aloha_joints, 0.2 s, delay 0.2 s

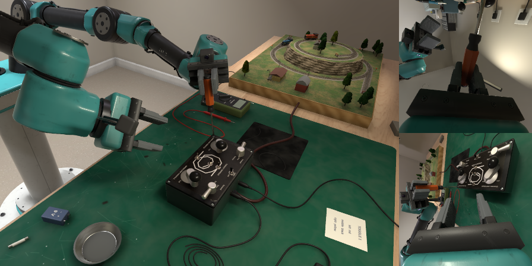R joints -1 63 37 37 47 156, 926 -160 149, 56 66 -50, 25 -71 -66, 44. L joints -3 80 28 -102 -55 62, 956 -4 198, 45 -89 -3, 88 44 17, 17. Camera 1196 -489 465, -37 71 -60, 87 49 4
[-0.052, 1.399, 0.489, -1.774, -0.964, 1.082, 0.18, -0.019, 1.106, 0.640, 0.645, 0.824, 2.727, 0.47]

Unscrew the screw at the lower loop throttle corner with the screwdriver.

[-0.078, 1.291, 0.751, -1.575, -0.845, 0.865, 0.00, -0.018, 1.107, 0.641, 0.648, 0.823, 2.724, 0.47]
